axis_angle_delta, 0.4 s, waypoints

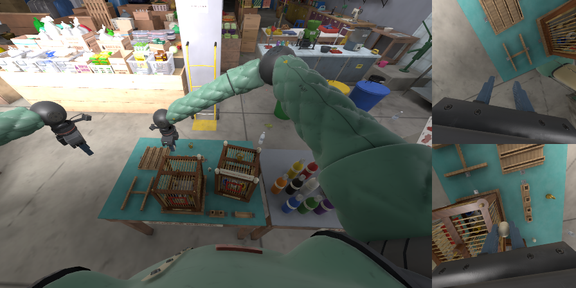R 688 174 1050, 0 0 -100, 99 -16 0, 22. L 631 541 1150, 0 0 -100, -76 -65 0, 40. Base. Head -7 49. Camera 143 -1 1681, 65 -8 -76, -12 -99 1

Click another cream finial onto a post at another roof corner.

right position: -2.9 5.6 0.1; rotation: 0.86 0.47 0.21 0.1; gripper: 0.0
left position: 0.0 0.0 0.0; rotation: 0.98 -0.18 -0.12 0.1
base: 0.0 0.0 0.0
head: 0.2 0.0
